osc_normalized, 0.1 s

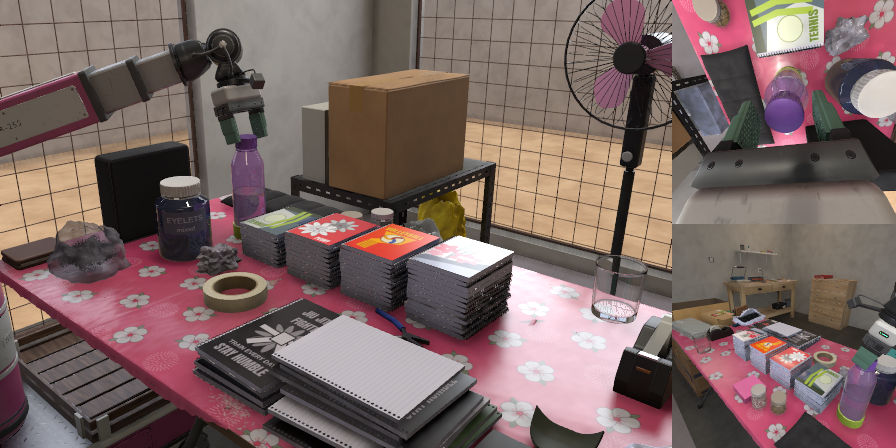R 442 -448 230, 0 -31 -95, -100 1 0, 64. Camera -403 -1467 512, 70 63 -35, 67 -74 0

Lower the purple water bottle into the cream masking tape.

[0.001, 0.001, -0.017, 0.000, 0.000, 0.000, -0.37]
